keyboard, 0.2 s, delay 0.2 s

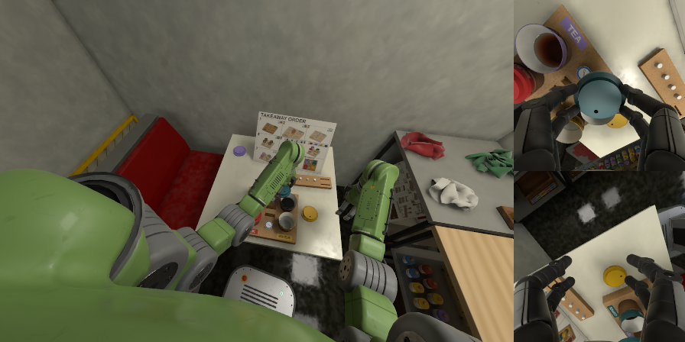R 389 700 304, 0 100 0, -62 0 -79, 79, tips 19 -48 146, 18 48 147, -18 48 147, -18 -48 147. L 120 711 404, 0 100 0, 76 0 65, 60, tips 19 37 146, 18 -39 147, -18 -38 147, -18 40 147. Base. Camera 854, 0 82 58, 100 0 0

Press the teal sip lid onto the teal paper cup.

L> d13 f2 s16 e12 x14
